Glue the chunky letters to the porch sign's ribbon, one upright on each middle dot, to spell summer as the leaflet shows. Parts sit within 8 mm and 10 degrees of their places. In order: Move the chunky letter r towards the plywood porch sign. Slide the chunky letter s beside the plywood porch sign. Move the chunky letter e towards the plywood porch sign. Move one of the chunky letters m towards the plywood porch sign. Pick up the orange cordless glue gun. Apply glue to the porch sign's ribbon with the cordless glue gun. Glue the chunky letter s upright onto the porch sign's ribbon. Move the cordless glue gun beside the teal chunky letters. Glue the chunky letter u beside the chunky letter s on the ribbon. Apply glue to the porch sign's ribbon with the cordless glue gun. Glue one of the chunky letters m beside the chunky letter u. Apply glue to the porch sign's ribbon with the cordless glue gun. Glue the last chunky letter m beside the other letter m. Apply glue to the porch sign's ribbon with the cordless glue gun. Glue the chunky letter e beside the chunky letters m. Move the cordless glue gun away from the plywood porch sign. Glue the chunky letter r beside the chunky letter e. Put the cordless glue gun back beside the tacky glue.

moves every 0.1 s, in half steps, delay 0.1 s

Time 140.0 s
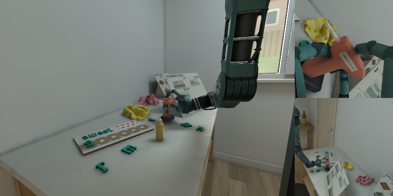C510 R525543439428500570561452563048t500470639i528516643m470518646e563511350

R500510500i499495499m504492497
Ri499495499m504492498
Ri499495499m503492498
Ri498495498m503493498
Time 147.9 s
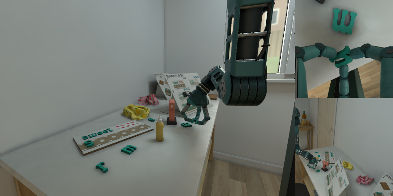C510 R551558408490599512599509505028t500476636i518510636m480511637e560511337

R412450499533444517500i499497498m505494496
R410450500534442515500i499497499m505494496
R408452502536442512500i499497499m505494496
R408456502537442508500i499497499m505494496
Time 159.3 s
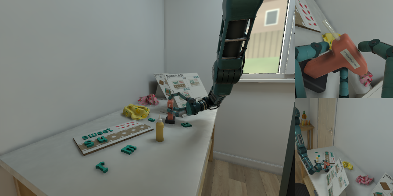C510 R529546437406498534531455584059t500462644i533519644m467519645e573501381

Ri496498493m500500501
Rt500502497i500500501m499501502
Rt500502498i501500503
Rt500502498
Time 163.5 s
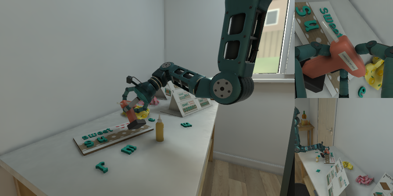C510 R477537403428562531528486595048t500469639i528516642m471517644e558511347

Ri498493498m504492498 B500500437
Ri498493498m504492498 B500500434
Ri498493498m504492497 B500500437
Ri497493498m504492497 B500500448
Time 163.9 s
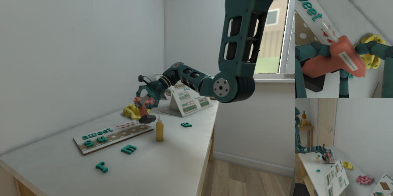C510 R492537421435562544545486588048t500469639i528516642m471517644e561511350

Ri497493499m504492498 B500500463
Ri498493499m504492498 B500500482
Ri498493499m504492498
R498498498i497493498m504492497
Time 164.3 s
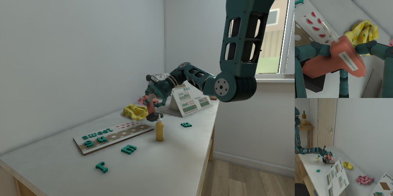C510 R499537426438562548551486585048t500469639i528516642m471517644e563511351

Ri497493498m504491497
Ri497493498m504491497
Ri497493499m504492498
Ri497493499m504492498
Ri497493499m504492498
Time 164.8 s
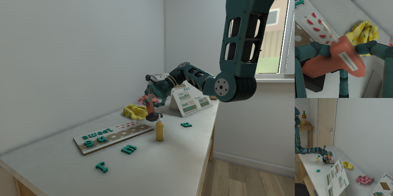C510 R498537426438562548551486585048t500469639i528516642m471517644e562511351

Ri497493498m504491497
Ri497493498m504491497
Ri497493498m504491497
R495500495498500498500i498493498m504491497
R480500486492502500500i498493498m504491497
R460502476485502499500i498493498m504491497
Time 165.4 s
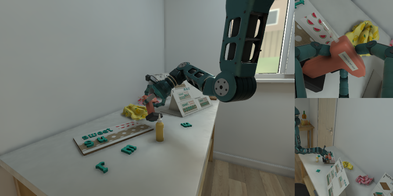C510 R497538425438563547551486585048t500469639i528516642m471517644e562511351

R438504463477502499500i498493498m504491497
R423508450471504500500i497493499m504491498
R411508440467504508500i497493499m503491497
R403508432464504512500i497493499m503491497
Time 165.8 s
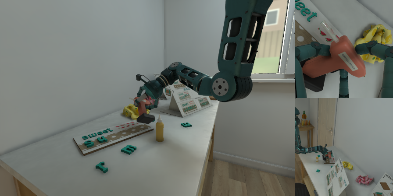C510 R484539417439570538554501584048t500469639i528516642m471517644e560511353

R402508430460502515500i497493498m504491497
R404510429459502518500i497493498m503491497
R407514433455502518500i497493498m503492497
R410516436452500515500i497493498m503492497
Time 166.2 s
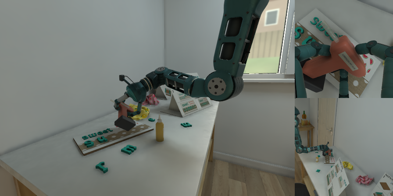C510 R463542401432571519554530579048t500469639i528516642m471517644e555510356

R417514443449498511500i497493499m503491498
R430510452452496507500t500508496i497493499m504491498
R449508466460496505500i497493499m504491498
R467504479472498504500i497493498m504491497
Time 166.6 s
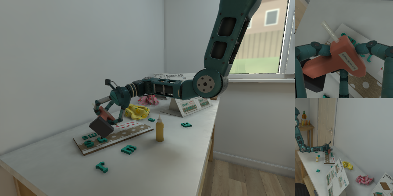C510 R446545389428569494550558564048t500469639i528516642m471517644e546508362

R486500491484498504500i497493498m503492497
Ri497493498m503492497
Ri497493498m503492497
Ri497493498m503492498
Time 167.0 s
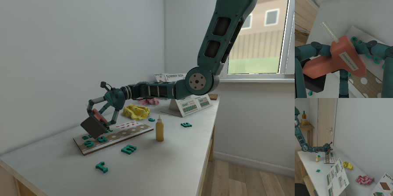C510 R443545387427567487548565559047t500469639i528516642m471516644e544507363

R502502500i497493498m503492498
R501510496i497493498m503492498
R503516493i497493498m503492497
R501514494i497493498m503492497
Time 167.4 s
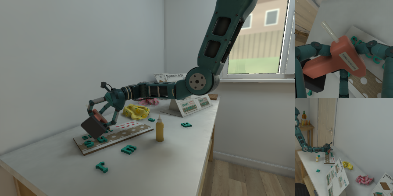C510 R443547387427567487548565559048t500469639i528516642m471517644e544507363

R502508498i497493499m503492498
Ri497493499m503492498
R502500500i497493499m503492498
Ri496493498m503492497
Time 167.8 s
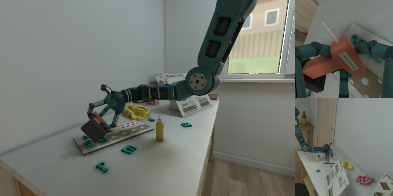C510 R443548386427567487548565559048t500470639i528516642m471517644e544507363

Ri496493498m503492498
Rt500512494i490489495m510488495
Rt500519489i481484489m520482488
Rt500520487i478482486m522481486
Rt500520487i478482486m518483488
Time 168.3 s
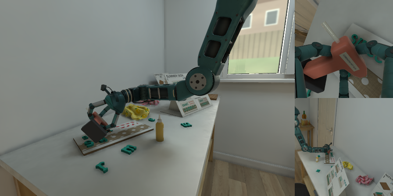C510 R443549386427567487548565559043t500471638i528516642m476514643e544507363

Ri477481486m515485490
Ri478481486m515485490
Rt500520486i478481486m515485489
Ri478481486m515485490
Ri478481486m515485490
Rt500516489i482482489m510488493
Rt500513492i487485493m505490497
R500496500t500510493i491486495m501493498
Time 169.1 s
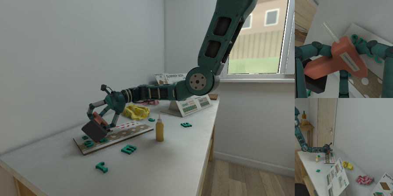C510 R443549386427567487548565559043t500471638i528516642m476514643e544507363

Rt500508495i493488496m499493499
R500492500t500507496i494490497m500494499
R500484500t500507496i495491497m501493498
R501476504504502499500t500506497i496492498m502493498
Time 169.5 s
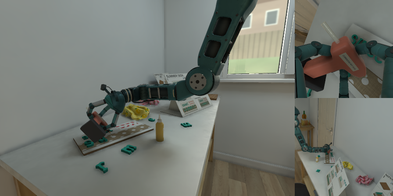C510 R443547386427567487548565559047t500470639i528516642m472516645e544507363

R500470516514502499500i497493498m502493497
R495468532527502500500t500505497i498494498m503493497
R492472553541502501500i498494499m503493498
R491480568551502501500i498494499m503493498
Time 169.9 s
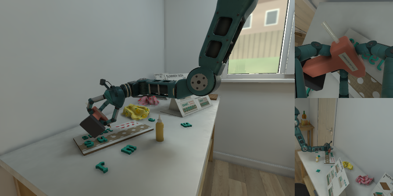C510 R443543390427568495549558565048t500470639i528516642m470517644e544508362

R493482579558502503500t500506497i498494499m503493498
R497484585561502505500i498495499m503493498
R502484582559502509500i498495500m503493498
R505484577558502511500i498495500m503493498
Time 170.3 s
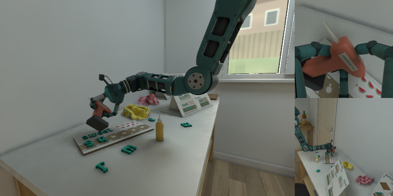C510 R441538409425560527549524584048t500469639i528516642m470517644e543507365

R509486568555502514500i498495499m503493498
R510488563555504514500i498495499m503493498
R511492559552504513500i498495499m503493498
R512496555552506511500t500505498i498495499m503493498
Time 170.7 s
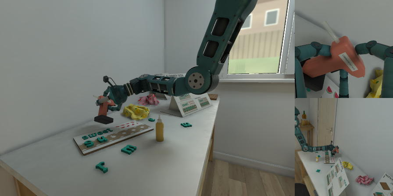C510 R443535424421537549550494586048t500469639i528516642m470517645e544507365

R514502552551508509500i499495499m503493498
R515510550548508505500i499495499m503493498
R514512544544508504500i499495499m504492498
R512512536537508502500i499495499m504492498
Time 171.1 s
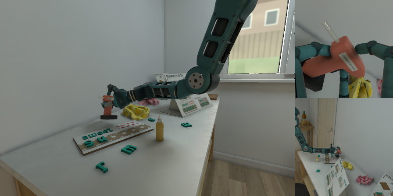C510 R445535434422515560554470578048t500469639i528516642m470517645e544507366

R510510526529506500500i499495499m504492498
R506510519520504499500i499495499m504492498
R502518510i499495499m504492498
R500526502i499495499m504492498
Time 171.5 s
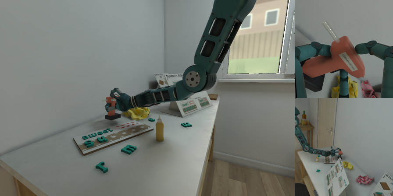C510 R447538441424500566558454567048t500469639i528516642m470517645e542505370

R500530498i499495499m504492498
R500524498i499495499m504492497
R500518498i499495499m504492497
R500512500i499495499m504492497
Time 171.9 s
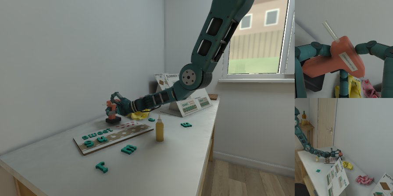C510 R447544441425500566558454567048t500469639i528516642m470517644e540504372

R500504500t500506497i499495499m503493498
Ri498495498m503493498
Ri498495498m503493498
Ri498495498m503493498
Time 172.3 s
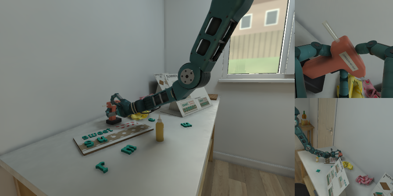C510 R447545441424500566558454567048t500470638i528516643m471517644e540503372

R502502500t500503499i499497499m502496499
Rt500501500i500499500m500499500
Rt500500501i500500501m499500501
R500502500500502500500t500500501i501501503m499500502
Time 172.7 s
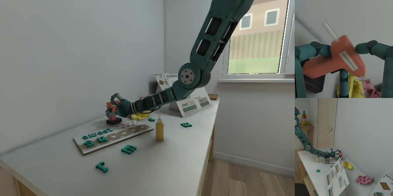C510 R447545441424500566558453567050t500468639i529517643m469518644e540503372

Rt500499503i502501504m499500504
R500500500500500500500t500498505i502501505m499501505
Rt500495509i504502506m496503507
Rt500493508i504502503m495503505
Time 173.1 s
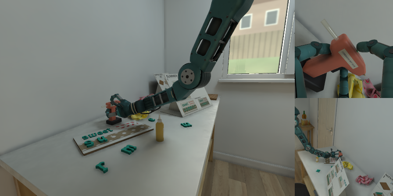C510 R447545441425500566558453567058t500465646i532519649m466520651e540504372

Rt500492505i504502501m497502500
Rt500495501
Ri502501500
R503500497
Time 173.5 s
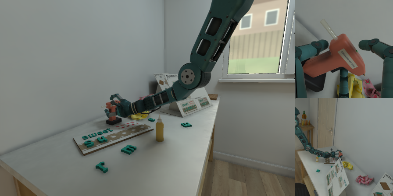C510 R447545441425500566558453567068t500457650i536521650m463521651e540504372

R508500492
R515500486
R520500481
R528498477
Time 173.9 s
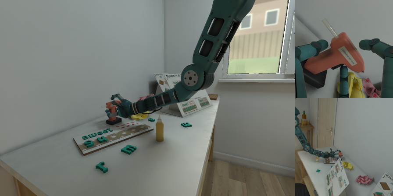C510 R450545438425500566558453567068t500457650i536521650m463521651e543506369

R533496472
R538492467
R538490467498500500500
R534490470492500500500
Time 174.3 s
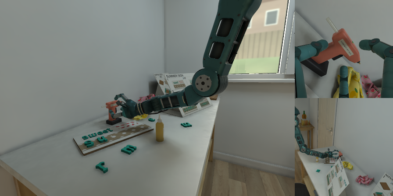C510 R458544432425501566558454567068t500457650i536521650m463521651e552509360

R526494471481498498500
R520498469469498497500
R515500466460498495500
R511502459453502492500
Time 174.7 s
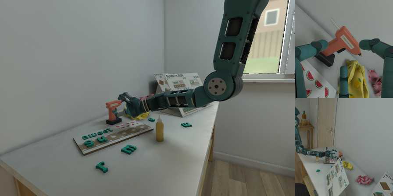C510 R462543425424516563556467576068t500457650i536521650m463521651e557511354

R511506450451506491500
R510508442449508491500
R509508441451512491500
R509508441451514491500
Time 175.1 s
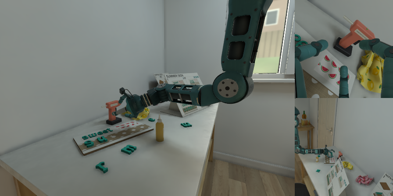C510 R465545413430543557560492580068t500457650i536521650m463521651e562511348

R511508440451516491500
R514508435453518490500
R516508433455522490500
R517510431455524490500
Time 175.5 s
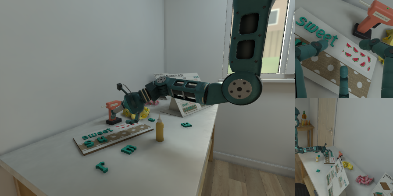C510 R468548400441566547570513570068t500457650i536521650m463521651e566511344

R519512430457524489500
R518514436458524487500
R517516441460524485500
R514518444461526480500
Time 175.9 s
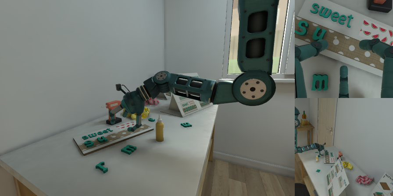C510 R471550387453581535581524553068t500457650i536521650m463521651e569511343

R512522446462526476500
R511526448463526472500
R513530448464526467500
R511532448466528467500
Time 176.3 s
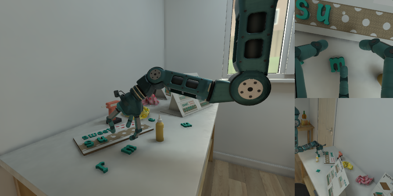C510 R475557374478596516594517528068t500457650i536521650m463521651e565511345

R510530453470526468500
R508524461477522472500
R506516474485516481500
R503508487491508490500
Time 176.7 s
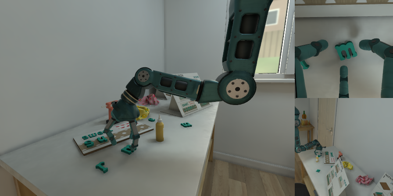C510 R477562365499600501599501511068t500457650i536521650m463521651e559511347

hold
hold
R501512504500498500500t500502498i499500498m501499498
R501524506t500505493i496498493m504498493
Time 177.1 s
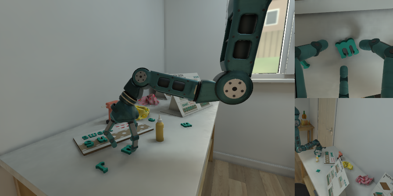C510 R478563365500600500599500510067t500458650i536521650m463521650e558511348

R501528504500498500500m504498493
R500528502t500504493i497498493m504498493
R502524500t500503498i499500500m501499500
R502518500t500503501i496498500m504498500
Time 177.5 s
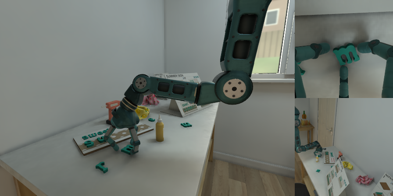C510 R478569366501600500599499511056t500464642i532518642m468518643e558511348

R500510500t500501500i499499498m501499498
Rt500500501i498499499m502499499
Rt500502500i496497497m505497497
Rt500502500i495497497m505497497
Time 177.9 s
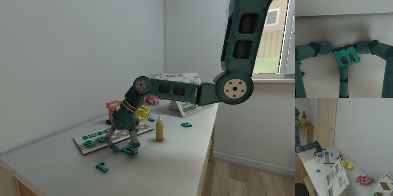C510 R477569366499600500599501511051t500466641i529517641m471517641e558511348

Rt500502500
Rt500502499i497498497m503499497
R506508501t500503499
R504510499m502499499
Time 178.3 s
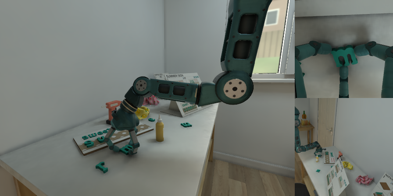C510 R477570366499600500599501511045t500466640i525515638m475515638e558511348

R504510499t500507495i495497496m505497496
Rt500507494
Rt500507495i495497497m505497497
hold
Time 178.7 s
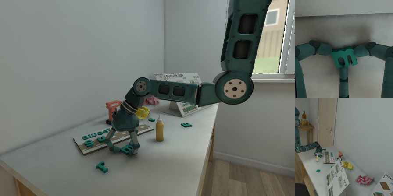C510 R478570366500600500599500511044t500467637i524514636m475514636e558511348

hold
R502490500
R502476500500500502500
R497460505505502513500i495497498m506496497
R492450512512504524500
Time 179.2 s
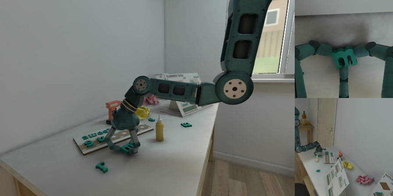C510 R478567366499600500599501511044t500467637i524514636m475515637e560511347

R490452519517504537500
R483460526521506547500
R472472541521512549500
R457484555520516543500
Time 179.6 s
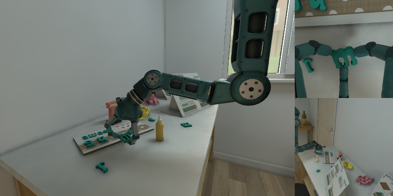C510 R474558371471595513596528509043t500467637i524514636m475514637e571511344

R448502567505516511500
R443516572485514479500
R447520565474510459500
R462520548472506451500i496496498m505495497
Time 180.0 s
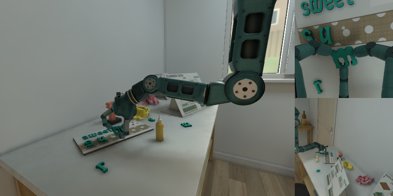C510 R463559385472595515596529498043t500467637i524514636m475514637e553511351

R476514532476504456500i496496498m505495497
R486508522483504469500i496496498m505495497
R494504510492502483500i496496498m505495497
Rt500506498i496496498m505495497
